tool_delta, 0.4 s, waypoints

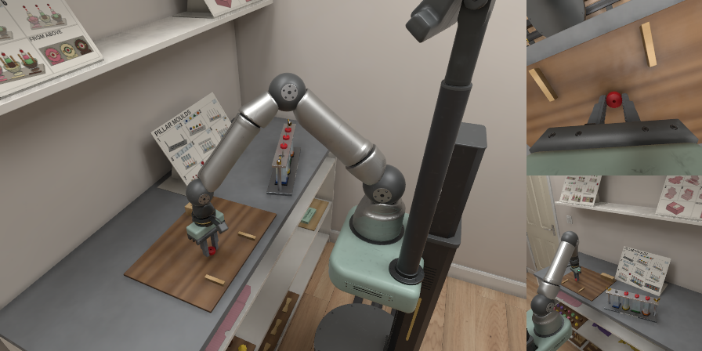R -206 810 782, 0 100 0, -65 0 -76, 28. Camera 1671, -3 57 82, 100 5 0

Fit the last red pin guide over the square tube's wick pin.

R476366427500500500472
